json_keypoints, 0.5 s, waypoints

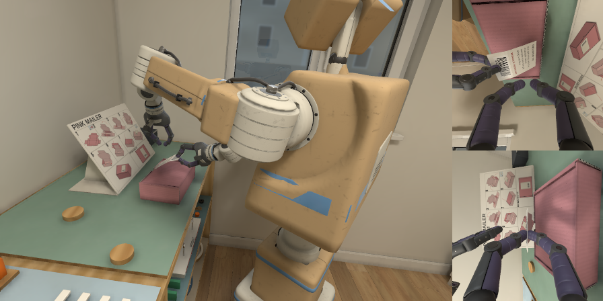R 501 46 156, 91 19 -37, -35 -15 -93, 0, tips 0 -7 145, 0 4 146. L 565 80 206, 20 -31 -93, 84 54 0, 7, tips 0 12 146, 0 -12 146. Base. Camera -145 577 530, 58 -73 -37, -76 -64 8
{"right": {"points": [392.3, 23.3, 200.9, 504.9, 47.3, 165.4, 497.9, 44.2, 146.9], "thumb": [0.0, -6.8, 145.1], "index": [0.0, 4.4, 145.8]}, "left": {"points": [541.3, 118.2, 317.9, 576.6, 87.8, 206.5, 553.6, 73.0, 206.5], "thumb": [0.0, 12.2, 146.0], "index": [0.0, -11.8, 146.4]}, "base": [0.0, 0.0, 0.000]}

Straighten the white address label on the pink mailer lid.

{"right": {"points": [391.8, 19.8, 192.7, 505.0, 44.7, 160.4, 498.6, 41.8, 141.7], "thumb": [0.0, 8.2, 137.1], "index": [0.0, -15.6, 134.8]}, "left": {"points": [541.4, 114.7, 313.9, 577.1, 84.5, 202.6, 554.4, 70.1, 202.5], "thumb": [0.0, 12.1, 146.5], "index": [0.0, -11.5, 146.6]}}
